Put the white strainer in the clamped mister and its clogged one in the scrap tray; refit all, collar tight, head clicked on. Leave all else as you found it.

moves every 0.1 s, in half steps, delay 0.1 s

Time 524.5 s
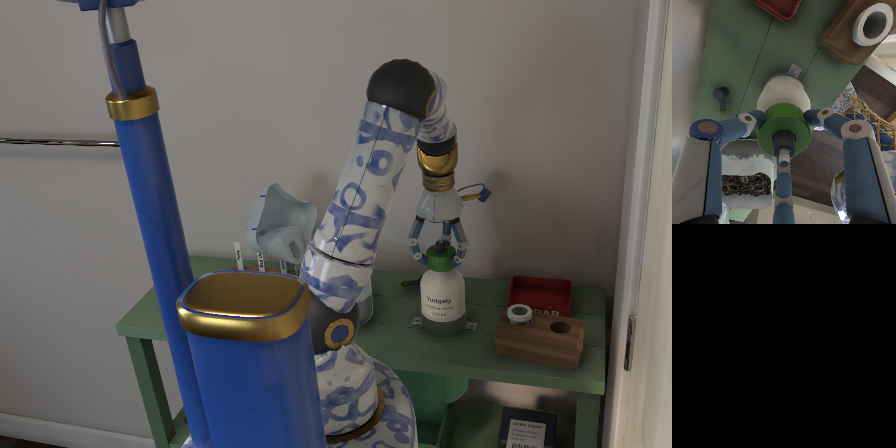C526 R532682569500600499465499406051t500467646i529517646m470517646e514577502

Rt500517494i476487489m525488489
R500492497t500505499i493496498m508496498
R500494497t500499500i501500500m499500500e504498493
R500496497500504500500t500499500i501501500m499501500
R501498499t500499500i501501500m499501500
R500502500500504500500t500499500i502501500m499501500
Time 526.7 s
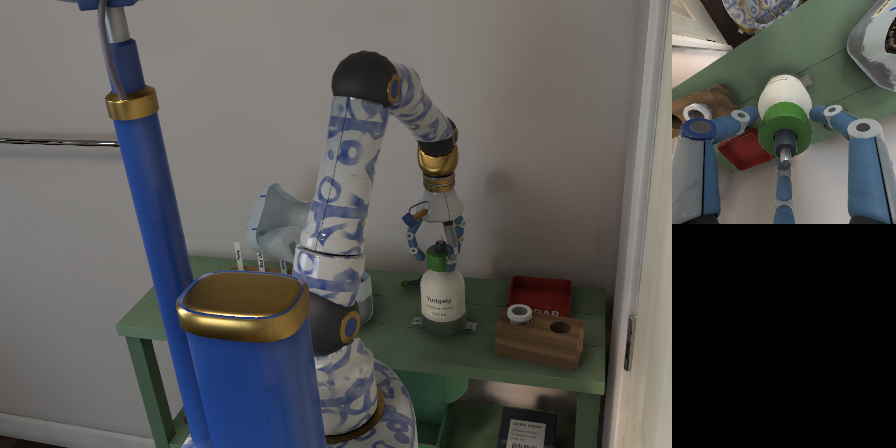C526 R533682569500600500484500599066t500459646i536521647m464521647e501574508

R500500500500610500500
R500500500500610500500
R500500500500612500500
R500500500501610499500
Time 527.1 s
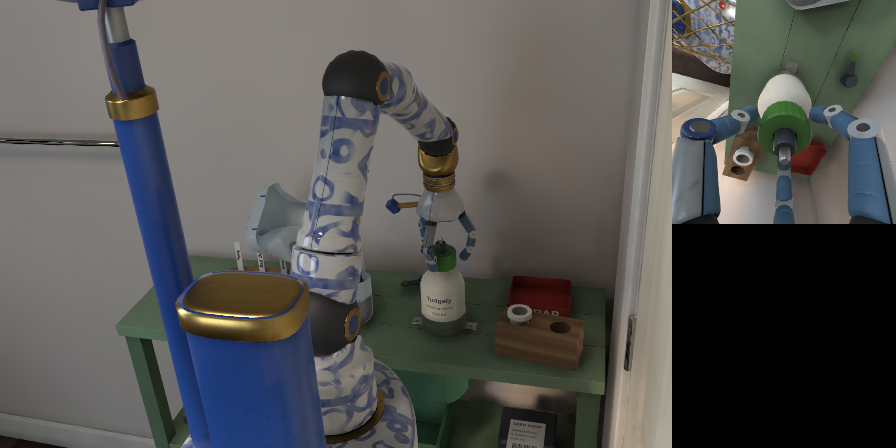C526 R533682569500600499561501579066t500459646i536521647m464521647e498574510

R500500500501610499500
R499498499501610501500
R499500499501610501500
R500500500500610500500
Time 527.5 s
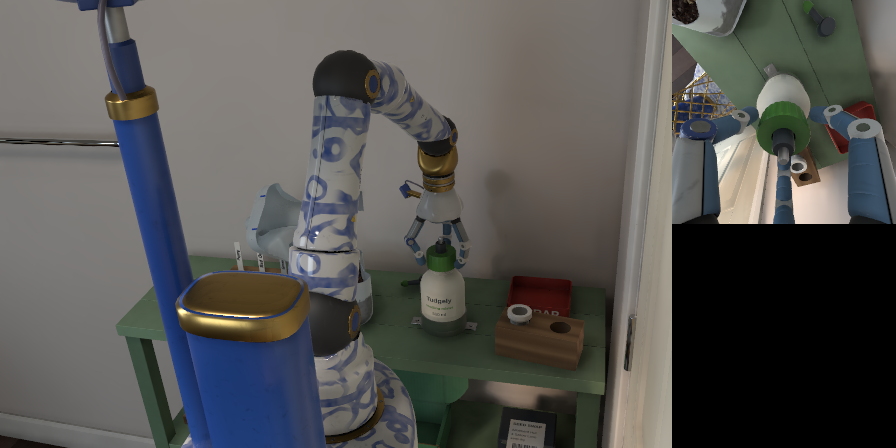C526 R533682569500600500600500510066t500459646i536521647m464521647e495574512

R500500500500610500500
R500500500500610500500
R500498500500610500500
R499498501500610500500
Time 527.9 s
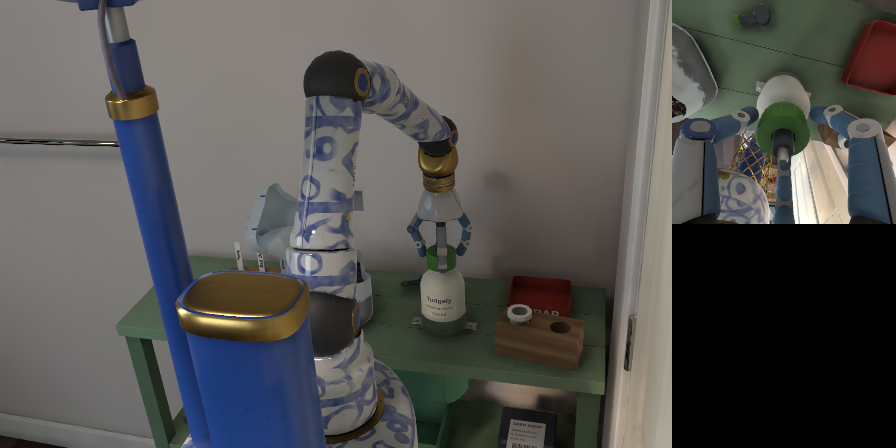C526 R533682569500600500575500434066t500459646i536521647m464521647e491575514

R500500500500610500500
R500500500500608500500
R500500500500608500500
R500500500500610500500
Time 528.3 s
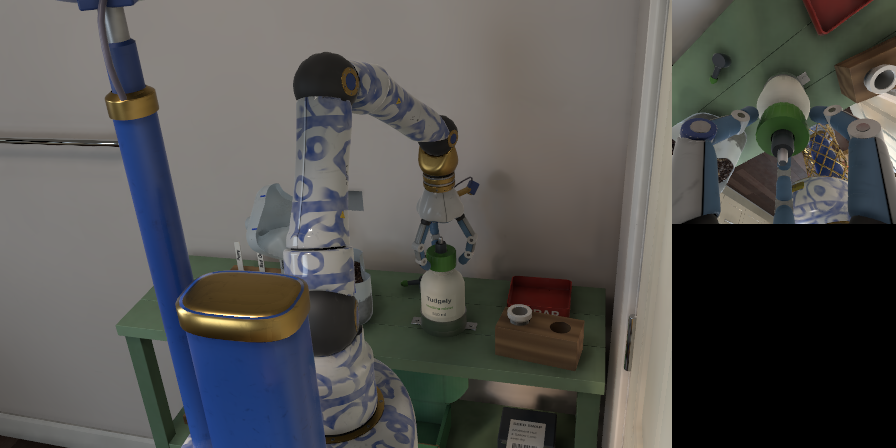C526 R533682569500600500504500400066t500459646i536521647m464521647e487576517

R500500500500600500500
R500500500500560500500
R500500500500520500500
hold
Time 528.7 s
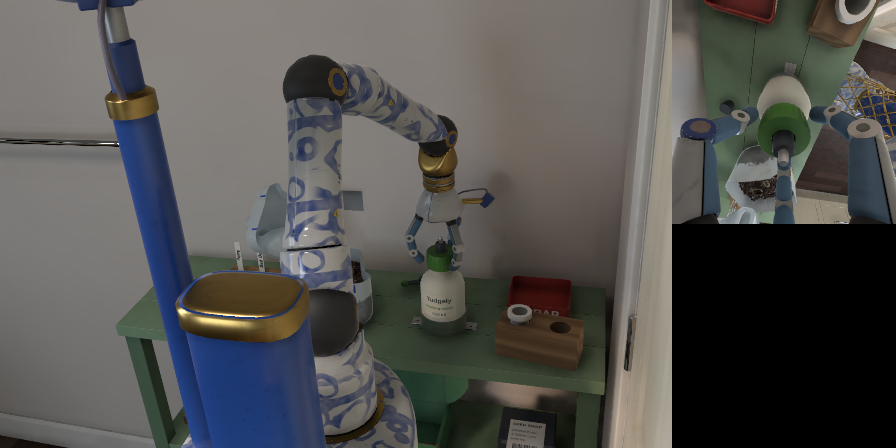C526 R532682569500600500442500419066t500459646i536521647m464521647e483577519

R500498500500500500500
hold
Rt500503500i497498500m503498500
Rt500504500i496498500m504497500
R500500500500498500500t500504500i496498500m505497500
Rt500504500i496497500m505497500
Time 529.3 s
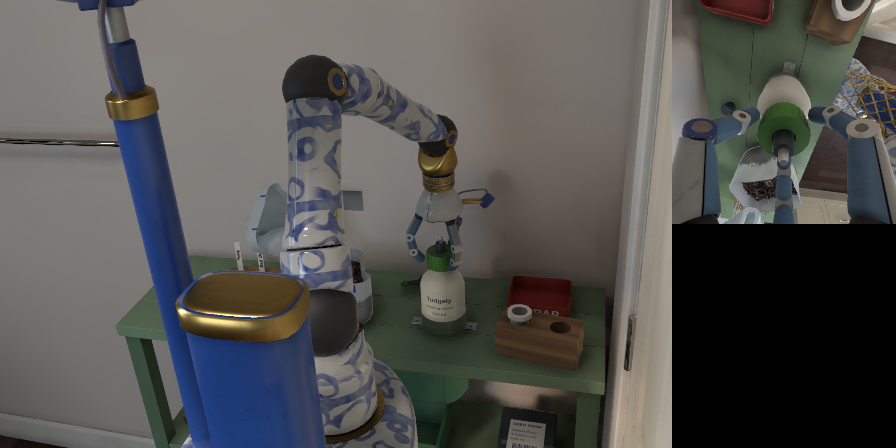C526 R532682569500600500440500420062t500461646i534519647m466520647e483577519

R501500499500498500500t500504500i496497500m505497500
R501500499500496500500t500504500i496498500m501500500
R500500500500484500500t500506498i491495497m510494496
R500500500500448500500t500518494i478487490m525486489
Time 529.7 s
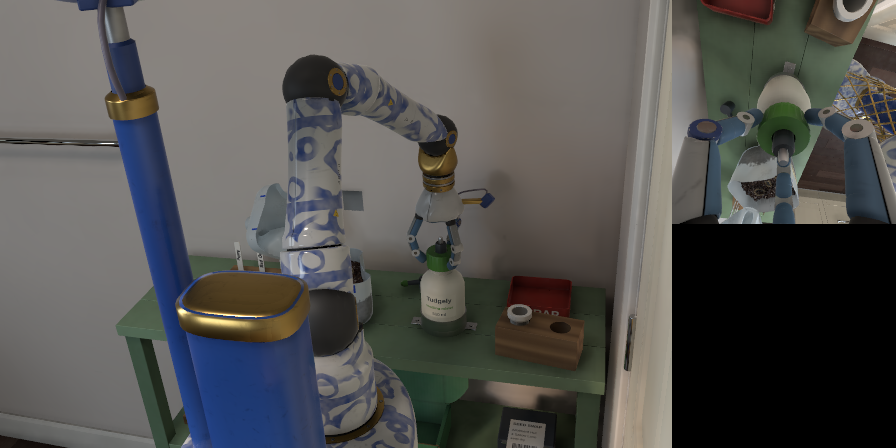C526 R533682569500600500443500418055t500465647i530517647m469518647e484577519

R500498500500410500500t500528488i466480480m536480479
R500498500500392500500t500529487i465480479m537479478
R500496500500390500500i466480480
R500496500500390500500t500528488m536479479
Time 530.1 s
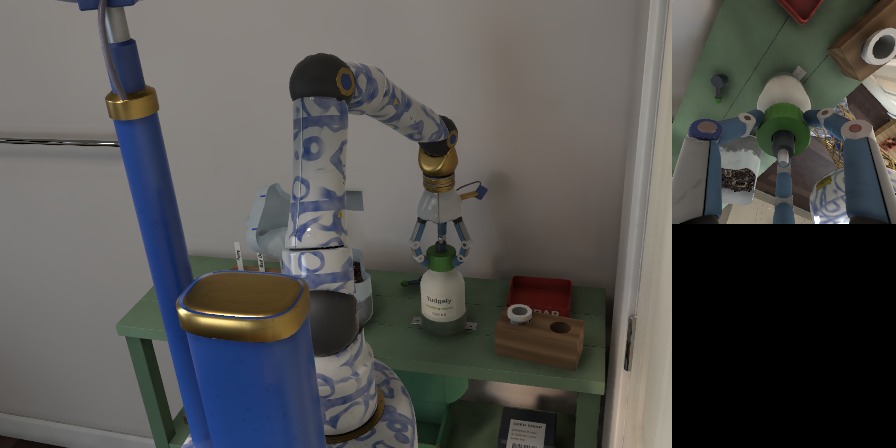C526 R533682569500600500494500400051t500467646i528516646m471517646e486576517

R501496499500390500500
R500496497500390500500
R500496497500390500500
R501494499500390500500
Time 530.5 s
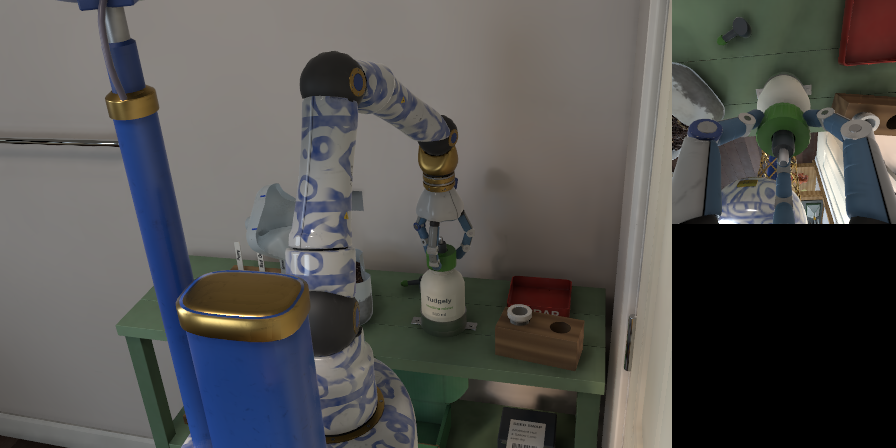C526 R532682569500600500576500435050t500467646i528516646m471517646e491575514

R501494499500390500500
R501494499501390499500
R500494497501390499500
R501494499500390500500
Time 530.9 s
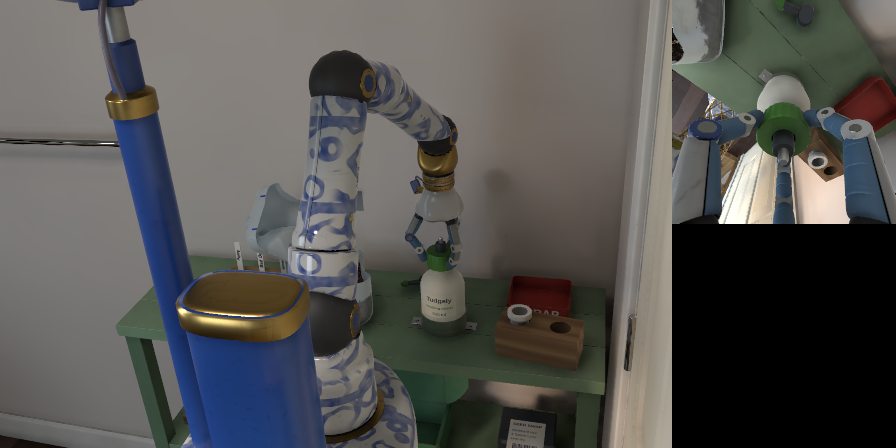C526 R532682569500600500599500510050t500467646i528516646m471517646e495574512

R501494499500390500500
R501494499500390500500
R501494499500390500500
R501492499500390500500
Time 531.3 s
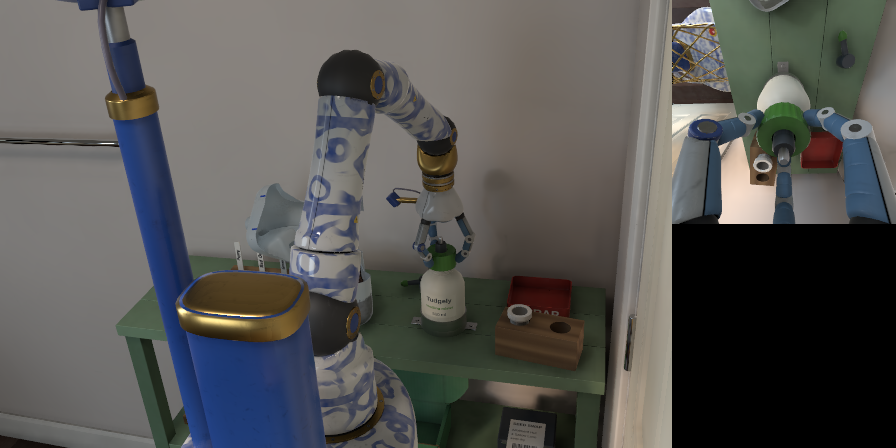C526 R532682569500600500560500580050t500467646i529516646m471517646e498574510

R503492497500390500500
R501492499500390500500
R501492499500388500500i466481480m534478480
R501492499501390499500
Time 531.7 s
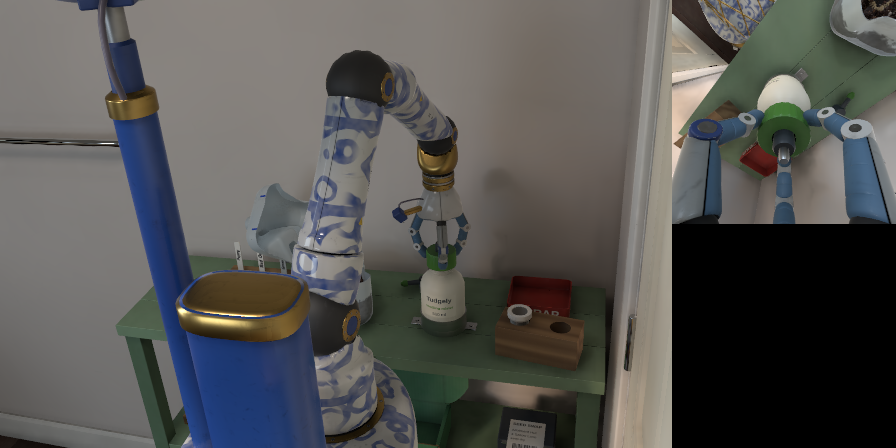C526 R532681569500600500493500600050t500467646i529516646m471517646e500574508

R501492499501390499500
R503492500500390500500
R503492500500390500500
R503492500500390500500t500527489i467481481m534479480
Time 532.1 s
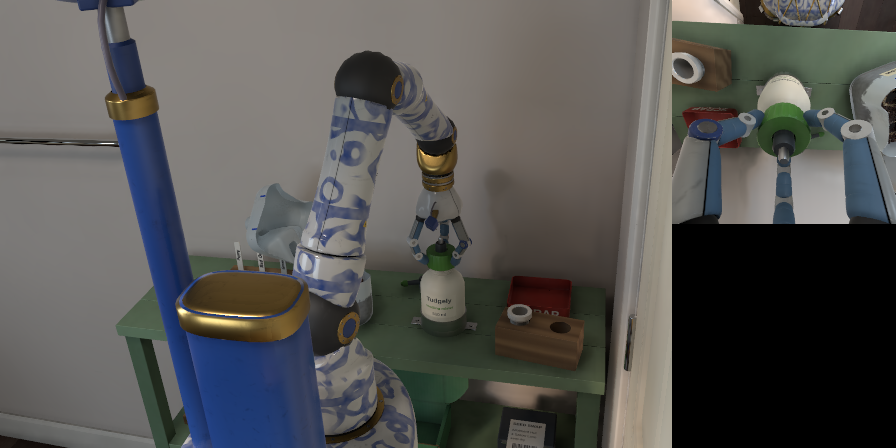C526 R532681569500600500417500555051t500467646i528517646m471517646e504574506

R501490499500390500500
R501490499500390500500
R501490499501390499500t500526489i468481482m534479481
R501490499501390499500
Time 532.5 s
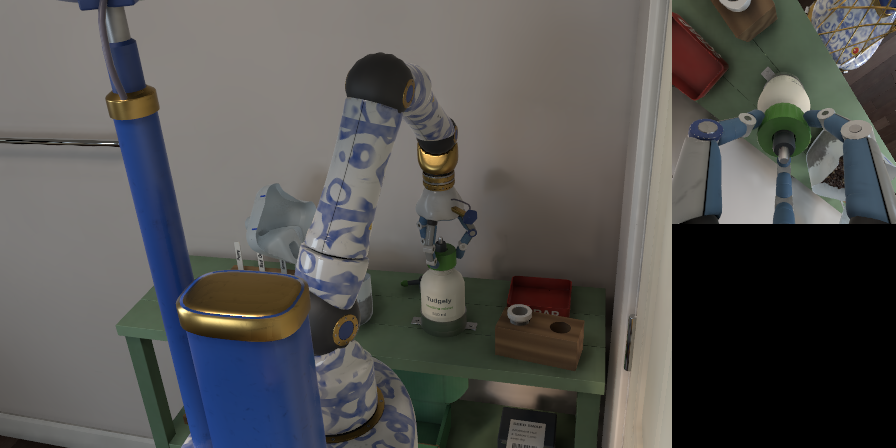C526 R532681569499600500403499478051t500467646i528517646m470517646e508575504

R501490499500390500500
R500494500499390499500
R500502500499400499500e533510485
R499502499500440500500
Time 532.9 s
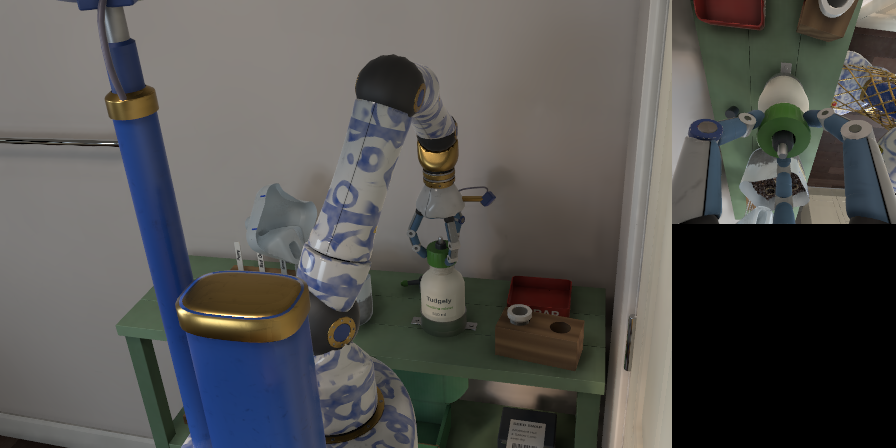C526 R533680569500600500441500419051t500467646i528517646m470517646e511575502

R501498499
Rt500525490i469481483
R499500501499500501500
hold
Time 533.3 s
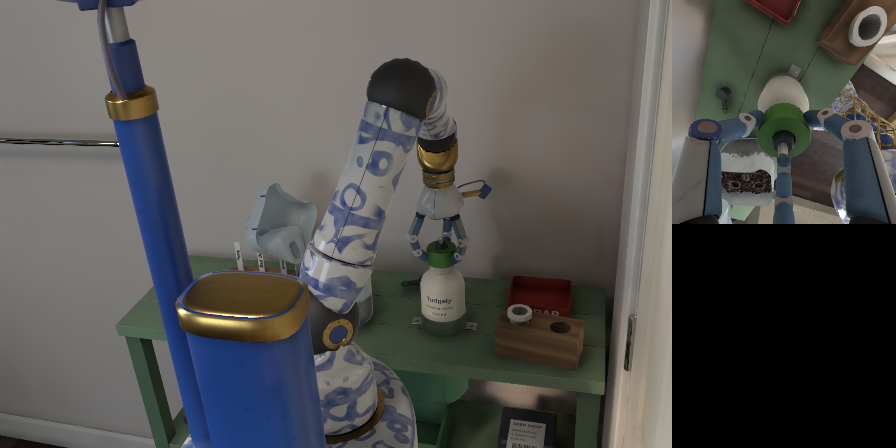C526 R533680569500600500464500407051t500467646i528517646m470517646e514576500

R500500500500500500500
R500494500t500524491i471483485m531481484
R499476499t500521492i474484487m528483486e501496487
R499456499t500519493i477486489m526484488e503494479
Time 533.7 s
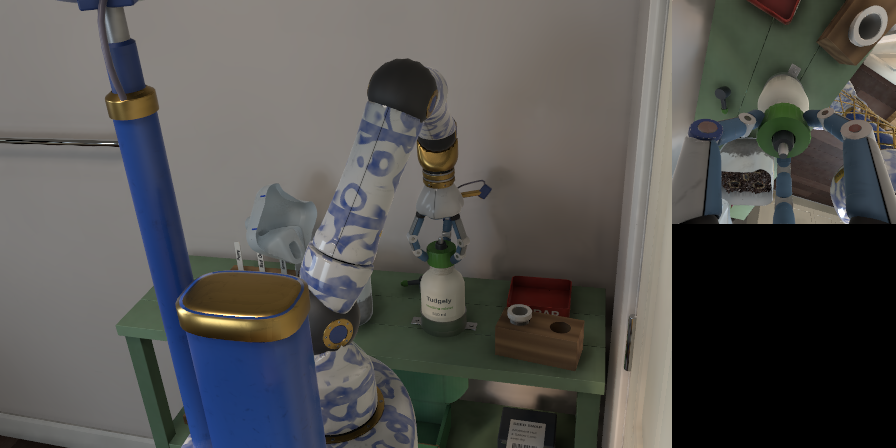C526 R533679569500600500465500406051t500467646i528517646m470517646e514576500

R501440499t500517494i478487490m524485489e503494473
R503434503500502500500t500516494i479488491m523486490e506496476
R509434514500510500500t500516495i480488492m522487491e511502488
R522444529500520500500t500515495i481489492m521487491
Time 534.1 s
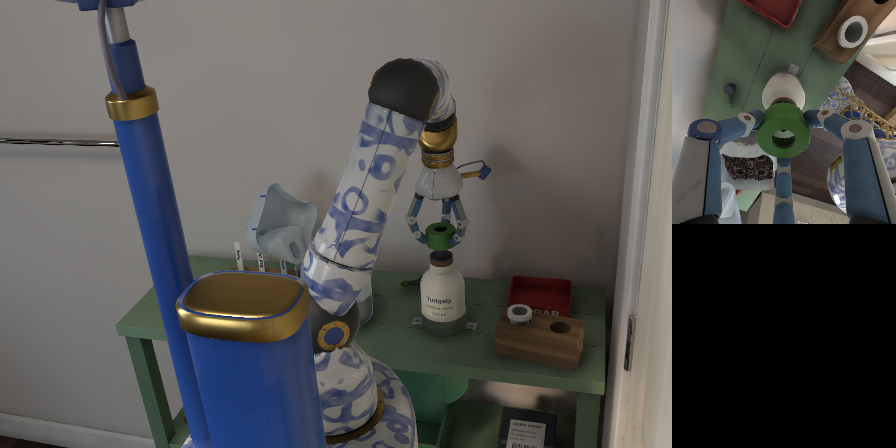C526 R533668569500600500464500407051t500466646i528516646m470517646e515575495

R542476552499528501500i482489492
R555508573499532501500i482489493m520488492
R561536578500532500500t500515496i482490493
R554554571501534499500
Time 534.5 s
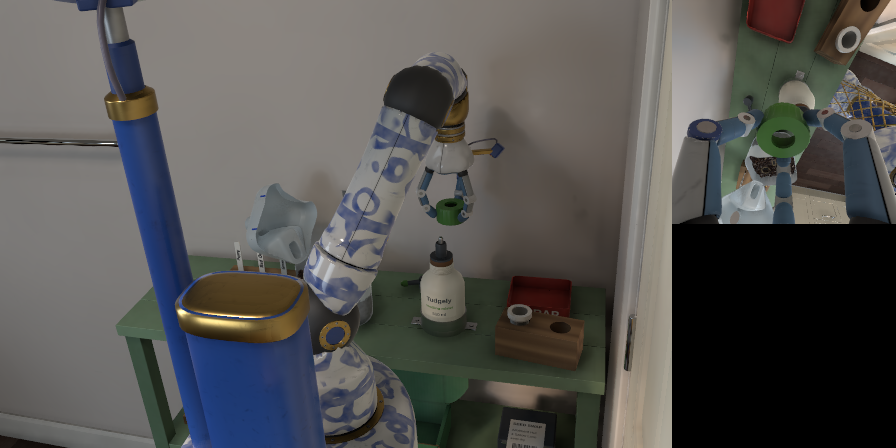C526 R541662579499600500448499415051t500466646i528516646m470517646e521581502

R542574555501534499500
R528590537501534499500i483490493
R513602518501532499500
R503606506501530499500
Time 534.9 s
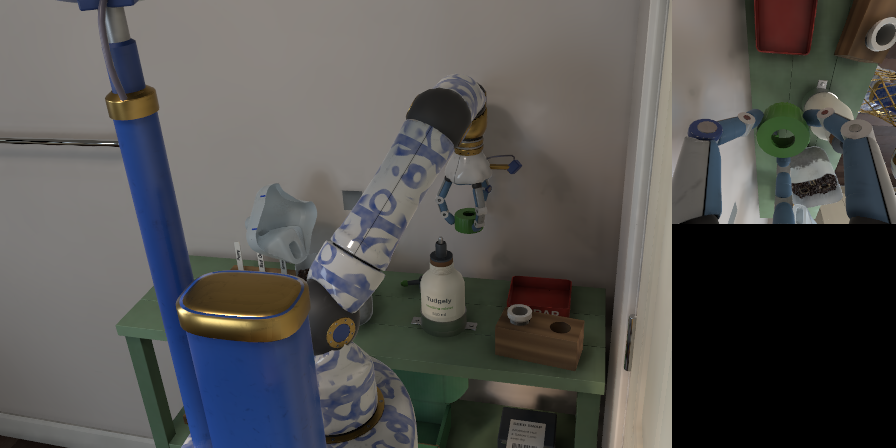C526 R550676591499600499428499431051t500466646i528516646m470516646e528593515

R500606500501528499500
R499604499501526499500
R500596500501518499500
R500586500501510499500
